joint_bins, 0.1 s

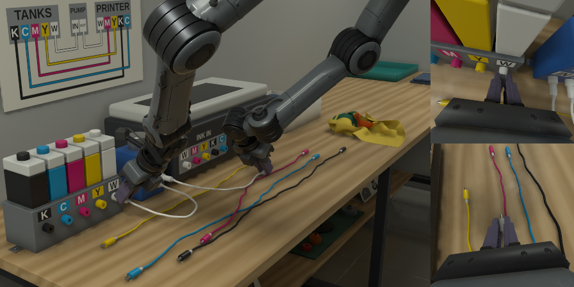R joints 24 -3 -63 40 47 -90 -80, 421 -176 23, -4 -64 -76, -100 5 1, 13. L joints 43 42 -95 78 1 -36 -87, 547 264 61, 64 0 -77, 0 -100 0, 12. Torso joints 707. Base. Camera -313 1140 570, 54 -78 -30, -82 -57 0

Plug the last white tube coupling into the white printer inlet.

131 133 119 139 135 116 124 0 128 128 128 128 128 128 128 115 128 128 128 128
